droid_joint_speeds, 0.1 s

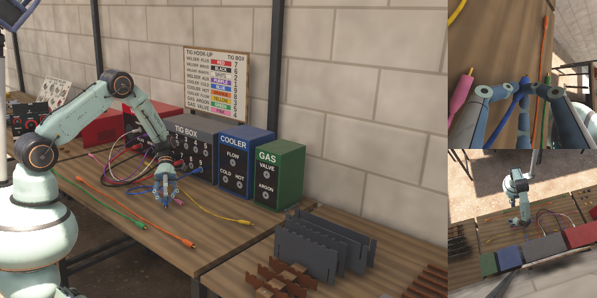R joints 5 44 99 139 -68 33, 374 -190 53, -48 -58 -66, -88 28 39, 11, tips 0 -15 145, 8 3 142, -13 11 146. Torso joints 276. Base. Camera -529 -1393 782, 68 66 -33, 70 -71 1

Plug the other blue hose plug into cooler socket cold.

[-0.03, -0.04, 0.01, 0.02, -0.04, -0.01, 1.00, 0.000, 0.017, -0.008, -0.021, -0.013, -0.008, 0.011, -0.021, -0.010, 0.000, 0.000, 0.000, 0.00]
